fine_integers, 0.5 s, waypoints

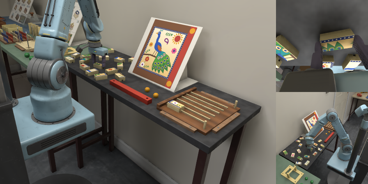R 402 216 23, 0 0 -100, 22 -97 0, 55. Base. Camera -249 -792 443, 63 64 -45, 73 -68 4
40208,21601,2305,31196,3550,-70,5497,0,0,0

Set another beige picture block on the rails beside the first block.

40277,20759,5242,31226,3264,-92,4501,0,0,0
